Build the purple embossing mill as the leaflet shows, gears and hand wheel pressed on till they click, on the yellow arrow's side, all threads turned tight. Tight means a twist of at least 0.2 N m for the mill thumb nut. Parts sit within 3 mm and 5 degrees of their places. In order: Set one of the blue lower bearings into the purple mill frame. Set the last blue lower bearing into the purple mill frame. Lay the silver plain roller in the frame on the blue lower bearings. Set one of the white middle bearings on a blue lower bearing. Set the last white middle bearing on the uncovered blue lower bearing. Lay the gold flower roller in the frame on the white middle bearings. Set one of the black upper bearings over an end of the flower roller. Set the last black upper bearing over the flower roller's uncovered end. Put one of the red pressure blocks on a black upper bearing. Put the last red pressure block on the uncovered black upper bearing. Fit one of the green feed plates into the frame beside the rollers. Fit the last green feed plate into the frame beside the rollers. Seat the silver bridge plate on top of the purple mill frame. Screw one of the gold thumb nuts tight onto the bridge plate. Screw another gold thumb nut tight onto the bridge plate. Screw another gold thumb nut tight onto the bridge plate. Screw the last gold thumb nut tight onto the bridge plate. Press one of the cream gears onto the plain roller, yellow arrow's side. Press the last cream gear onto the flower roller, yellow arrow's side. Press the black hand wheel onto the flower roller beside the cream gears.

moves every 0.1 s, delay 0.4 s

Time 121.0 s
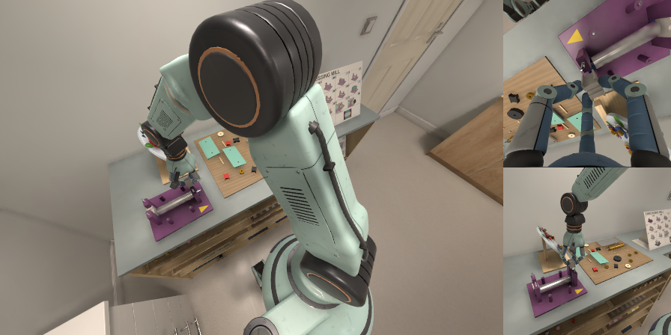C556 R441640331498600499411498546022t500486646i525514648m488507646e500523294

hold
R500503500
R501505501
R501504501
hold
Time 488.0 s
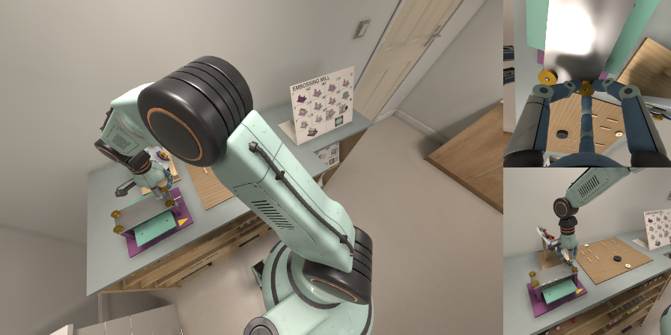C556 R416644323500600500468500595020t500481646i515509646m484508647e483534292

R499499499500524500500
R499499500500525500500
R498499500500524500500i487497494m510487493
R498500500500524501500
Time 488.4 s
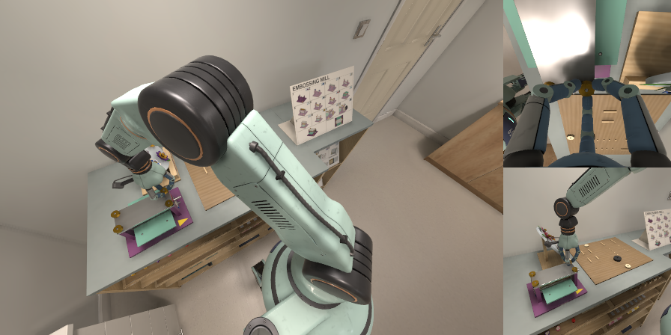C556 R416644323500600500505500600020t500481646i516508646m485509646e483534293

R499500501500525501500
R500500501500525500500
R500500500500524500500i487501495
R500500500500524500500i486503495m510486492
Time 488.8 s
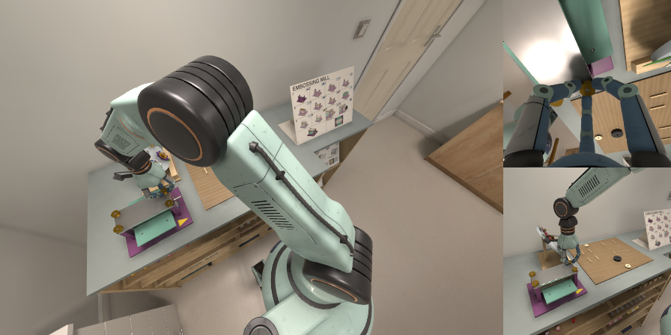C556 R416644323500600500540500592020t500482646i517507646m485508646e483534293

R500500500500525500500i486504495m509484492
R500500500500523500500i485505495m509483492
R500500500500514500500
R500500500500505500500i485506495
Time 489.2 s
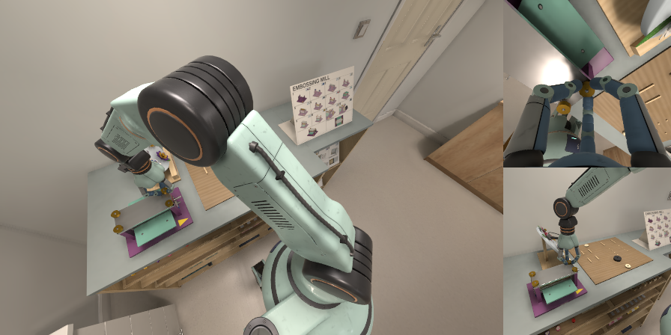C556 R416644323500600500571500571019t500483646i516504645m485511646e483534293

hold
hold
R500500500500511500500
R500500500500520500500
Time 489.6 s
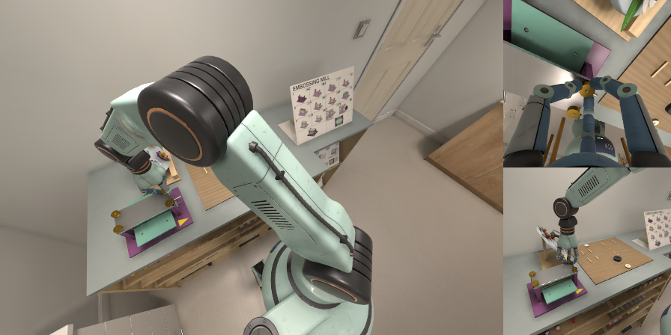C556 R416644323500600500588500547019t500483646i516504645m485512646e483534292

R500500500500515500500
hold
R499500500i489498495
hold
